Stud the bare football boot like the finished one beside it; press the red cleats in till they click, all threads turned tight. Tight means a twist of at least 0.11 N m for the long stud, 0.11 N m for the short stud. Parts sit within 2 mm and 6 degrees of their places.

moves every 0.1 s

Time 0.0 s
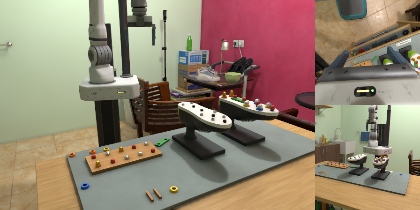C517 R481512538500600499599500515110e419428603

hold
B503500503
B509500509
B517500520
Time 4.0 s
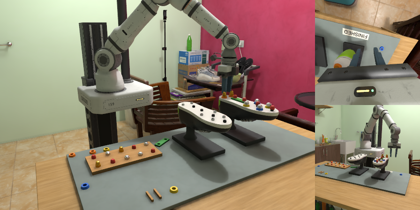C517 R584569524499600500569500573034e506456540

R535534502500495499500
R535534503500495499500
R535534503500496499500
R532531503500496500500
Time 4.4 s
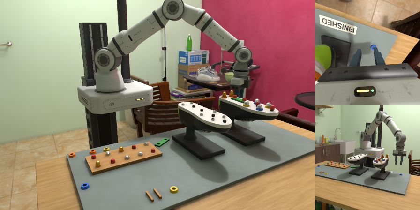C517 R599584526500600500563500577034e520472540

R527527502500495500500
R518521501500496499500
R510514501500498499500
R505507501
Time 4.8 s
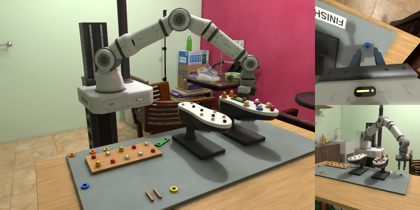C517 R606592527500600500560500580034e527484540

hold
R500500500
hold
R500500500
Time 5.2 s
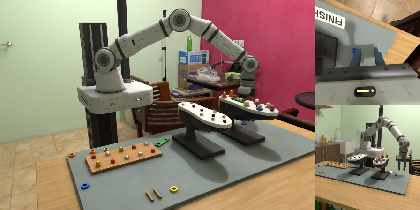C517 R606592527500600500560500580034e528485540

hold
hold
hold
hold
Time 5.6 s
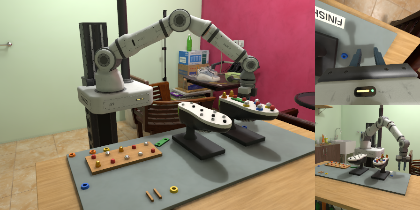C517 R606593527500600500560500580034e528485540

hold
R498499492499510499500
R495498484498521498500
R494498480496532498500
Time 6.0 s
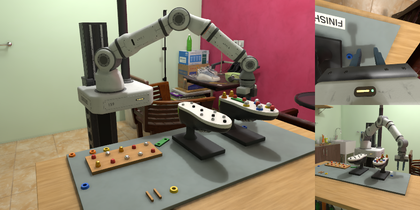C517 R605592522502600498575500566034e527484539

R494498480495540498500
R495498481495543498500
R494498481495544499500
R494498481494544500500
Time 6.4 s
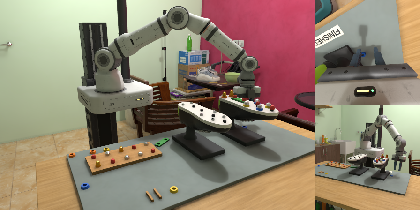C517 R603591514500599490600500507034e526482537

R493499481494544501500
R492499481494544502500
R492499481494542502500
R493501484495534502500
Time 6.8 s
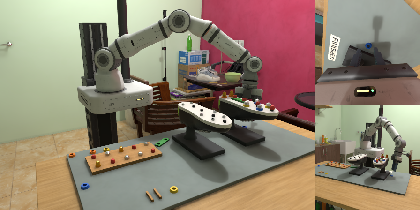C517 R600591505490598484584500446034e527486534

R495502487497523502500
R497503492499512501500
R499502497
hold
